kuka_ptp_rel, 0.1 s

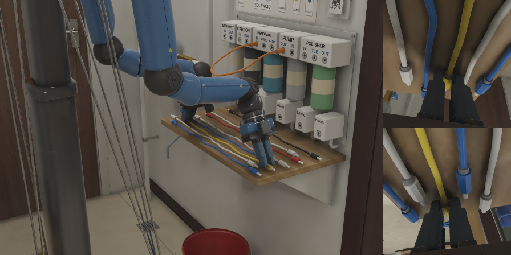R joints -11 0 80 -30 -87 105, 414 -264 19, -1 -50 -86, 100 -2 0, 13. L joints -18 1 78 -28 -89 110, 417 217 19, 1 50 -87, -100 2 0, 13. Torso joints 805. Base. Camera -399 -1253 590, 46 82 -34, 87 -50 -2

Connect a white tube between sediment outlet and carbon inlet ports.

R: PTP_REL {A1 -0.01, A2 0.13, A3 -0.19, A4 0.00, A5 0.01, A6 0.02}
R: GRIP(0.0)
L: PTP_REL {A1 0.07, A2 0.11, A3 -0.19, A4 0.01, A5 0.07, A6 -0.04}
L: GRIP(0.0)
